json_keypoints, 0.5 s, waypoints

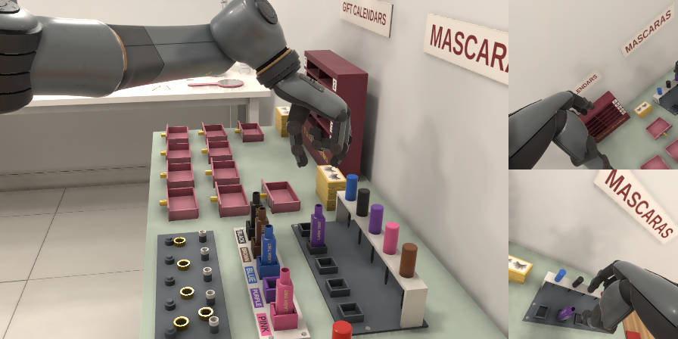R 625 -223 161, 0 -1 -100, 96 -29 0, 18, tips 17 22 123, 26 70 125, 6 44 75, -13 41 66. L 544 114 391, 0 0 -100, -100 0 0, 96, tips 17 13 122, 29 -106 123, 6 -107 125, -18 -107 121. Base. Camera 442 -925 448, 11 91 -39, 99 -12 0
{"right": {"points": [625.0, -222.9, 280.8, 607.0, -217.9, 160.7, 643.5, -229.1, 160.9], "thumb": [16.7, 22.2, 123.3], "index": [25.6, 70.2, 125.0], "middle": [5.6, 43.6, 74.8], "ring": [-13.2, 40.7, 66.3]}, "left": {"points": [544.4, 113.6, 511.3, 486.3, 113.6, 391.4, 602.3, 113.7, 391.3], "thumb": [16.9, 12.7, 122.0], "index": [29.1, -106.0, 123.5], "middle": [5.6, -106.9, 124.6], "ring": [-18.0, -107.0, 121.0]}, "base": [0.0, 0.0, 0.000]}

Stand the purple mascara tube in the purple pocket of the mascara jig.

{"right": {"points": [630.0, -223.7, 182.7, 611.1, -218.4, 62.7, 648.1, -228.9, 62.6], "thumb": [16.7, 22.3, 123.3], "index": [25.9, 70.3, 125.0], "middle": [5.6, 43.7, 74.1], "ring": [-13.3, 40.7, 66.4]}, "left": {"points": [543.4, 113.3, 512.1, 485.5, 113.3, 392.0, 601.5, 113.3, 392.2]}, "base": [-0.2, 0.0, 0.000]}
